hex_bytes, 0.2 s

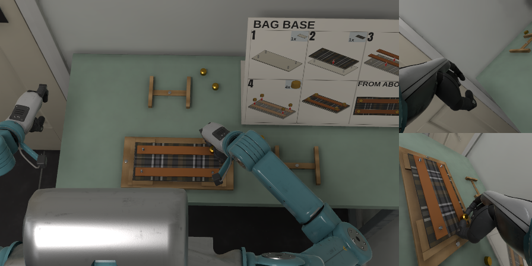R 29 1287 497, 0 100 -1, -56 0 83, 7, tips 19 31 106, 18 62 109, 6 44 70. L -382 1192 567, 8 91 41, -18 42 -89, 19, tips 17 -23 106, 17 -70 108, 6 -43 74. Base. Camera 1310, -1 92 39, 100 1 0

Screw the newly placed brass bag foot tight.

800800800800800800E6C7BF80180583F7FF805800800800800800800800800800CDE800800800800800800800800800800800800
